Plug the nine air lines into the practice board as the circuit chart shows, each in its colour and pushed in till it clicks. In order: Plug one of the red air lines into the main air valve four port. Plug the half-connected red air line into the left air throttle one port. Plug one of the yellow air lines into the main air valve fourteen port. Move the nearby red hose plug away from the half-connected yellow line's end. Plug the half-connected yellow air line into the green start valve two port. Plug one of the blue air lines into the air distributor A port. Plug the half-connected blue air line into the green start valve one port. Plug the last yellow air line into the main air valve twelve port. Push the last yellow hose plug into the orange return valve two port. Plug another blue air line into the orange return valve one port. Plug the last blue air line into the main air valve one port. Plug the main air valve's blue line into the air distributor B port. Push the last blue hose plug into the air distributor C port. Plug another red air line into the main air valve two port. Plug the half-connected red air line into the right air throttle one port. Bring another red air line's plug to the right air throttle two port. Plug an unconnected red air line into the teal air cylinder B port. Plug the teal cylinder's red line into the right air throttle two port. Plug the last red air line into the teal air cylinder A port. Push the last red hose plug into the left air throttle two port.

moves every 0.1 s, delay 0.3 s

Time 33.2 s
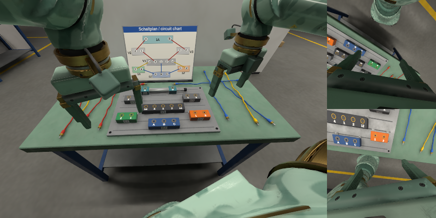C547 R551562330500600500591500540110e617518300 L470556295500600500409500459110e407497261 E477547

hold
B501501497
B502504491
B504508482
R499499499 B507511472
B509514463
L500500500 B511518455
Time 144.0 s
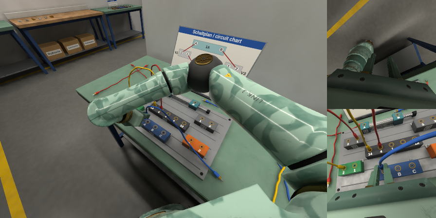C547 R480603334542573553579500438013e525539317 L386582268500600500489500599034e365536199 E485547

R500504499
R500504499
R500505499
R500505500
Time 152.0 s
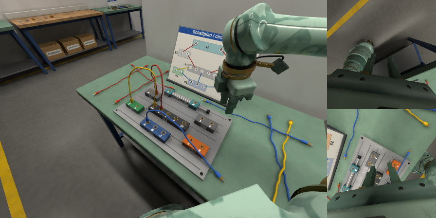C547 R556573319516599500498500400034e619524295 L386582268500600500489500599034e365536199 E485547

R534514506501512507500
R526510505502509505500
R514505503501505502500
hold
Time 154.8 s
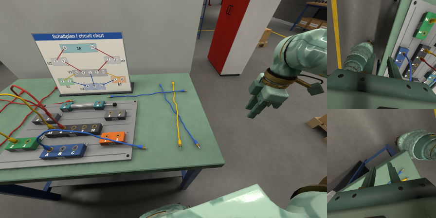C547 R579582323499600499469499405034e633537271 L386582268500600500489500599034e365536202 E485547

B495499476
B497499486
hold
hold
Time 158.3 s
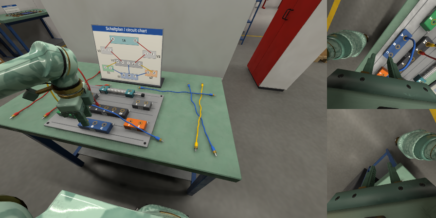C547 R612582277499600500429499429034e637537210 L430587316488599496471500596034e375545285 E512547

L515503499498482503500
L515503499498482503500
L515502499498482503500e512493514
L515502498498483502500
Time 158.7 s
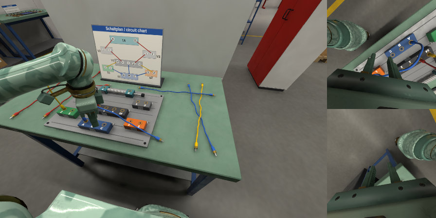C547 R612582277499600500429499429034e637537210 L437588315485598490445500584034e381545292 E512547

L515502498498482502500
L515502498497482502500
L516502499497483501500
L516502499497482501500
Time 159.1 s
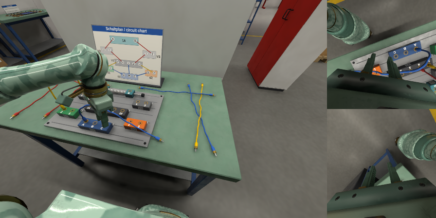C547 R612583278499600500429499429034e637537210 L444590315485597483425500566034e386543298 E512547

L516502499497482501500
L516502499497483501500
L516502499497483501500
L517501499497482501500
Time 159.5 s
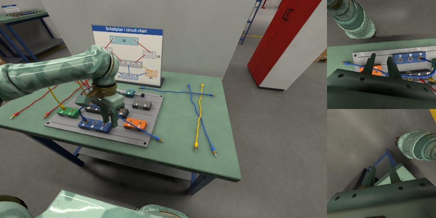C547 R612582277499600500429499429034e637537210 L451591315488596474409500542034e391542303 E512547

L517501499497482500500
L516502499497482500500
L516502499497482500500
L517502499497483500500
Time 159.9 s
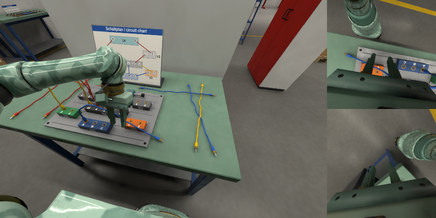C547 R612582277499600500429499429034e637537210 L458592314494594467401500516034e395542306 E512547

L517503499497483499500
L516503499497482499500e502508501
L516503499496482499500
L516503500496482498500
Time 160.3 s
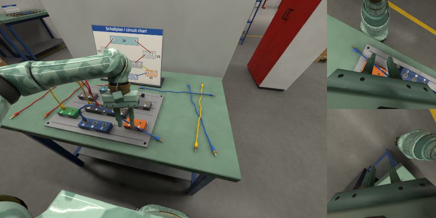C547 R612582277499600500429499429034e637537210 L466593314504593462401499489034e397543307 E512547

L516503500497482498500
L516504499498482499500
L516504500498482498500
L516504501497482498500
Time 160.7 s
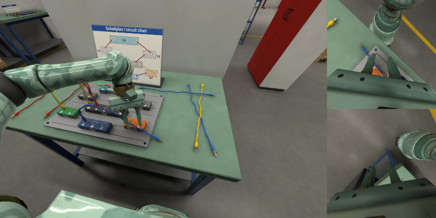C547 R612582277499600500429499429034e637537210 L473594314517590460408500461034e398545307 E512547

L516505500497482498500
L516505500498483497500
L516505501498483497500
L515506501498482497500
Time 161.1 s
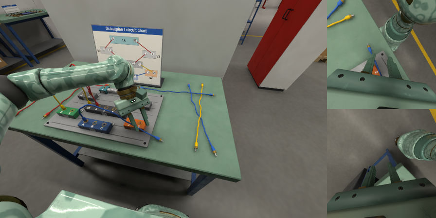C547 R612582277499600500429499429034e637537210 L480596314529588463422499437034e398548307 E512547

L515506501498482497500
L515508500498482497500
L514516501499483497500
L513524501499485497500
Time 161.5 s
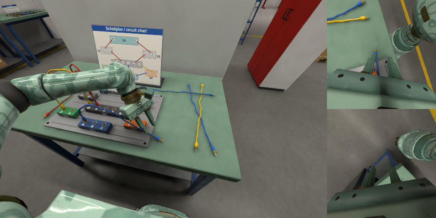C547 R612582277499600500429499429034e637537210 L487599315542585470442500419034e397550306 E512547

L508527500500491498500
L502525500
L500514500
L499504500500500500500
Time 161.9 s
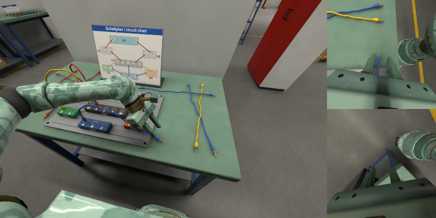C547 R612582277499600500429499429034e637537210 L494607315552583479463500407034e397556305 E512547

L499500500
hold
L500500499
L500502499
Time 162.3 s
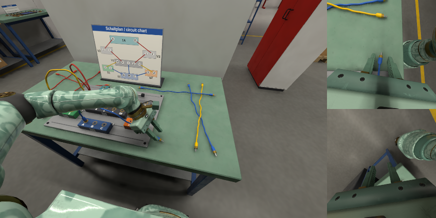C547 R612582277499600500429499429034e637537210 L494613315552583480464500407034e397558304 E512547

L499504500500499501500
L499505500
L499505500
L499505500
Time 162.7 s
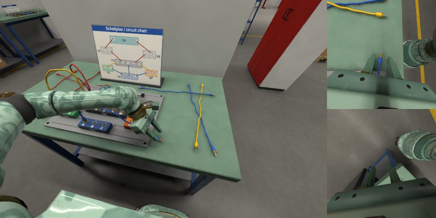C547 R612582277499600500429499429034e637537210 L494614315552583480464500407034e397559304 E512547

L499505500501499501500
L499505500
L500505500
L500505500
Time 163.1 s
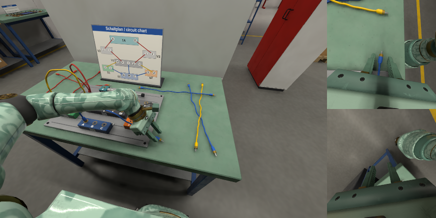C547 R612582277499600500429499429034e637537210 L493616315551584481465500406034e397560304 E512547

L499505500
L499505499
L500505499
L500505499
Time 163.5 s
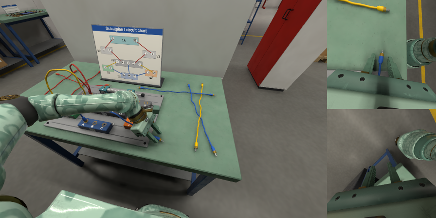C547 R612582277499600500429499429034e637537210 L493618316551584481465500406034e398561304 E512547

L500505500
L500505500
L500505500
L500505500
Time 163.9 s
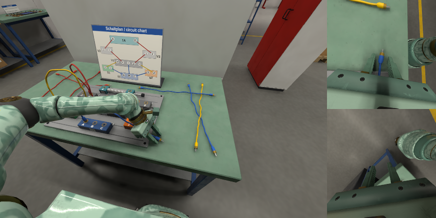C547 R612582277499600500429499429034e637537210 L493621315551584481465500406034e398562303 E512547

L500500500500500500497
hold
hold
hold
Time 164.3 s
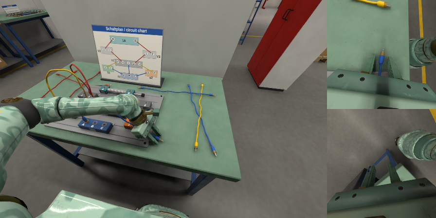C547 R612582277499600500429499429034e637537210 L493622316551584481465500406031e398562303 E512547

hold
hold
L500500499500500500469
hold
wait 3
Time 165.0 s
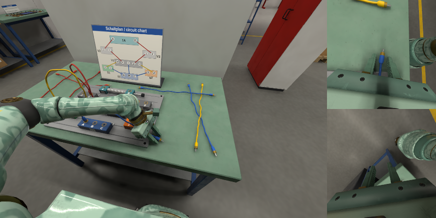C547 R612582277499600500429499429034e637537210 L493622315551584481465500406017e398562303 E512547

hold
L499488500501500503500
L498476500502500505500
L491471499503503507500
L481471498504507509500
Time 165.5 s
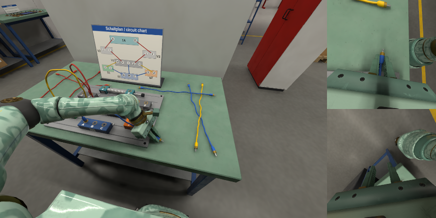C547 R612582277499600500429499429034e637537210 L493621315551584481465500406013e398561304 E512547

L469474497504511510500
L460479496504513510500
L456482496505515509500
L455482496505516509500
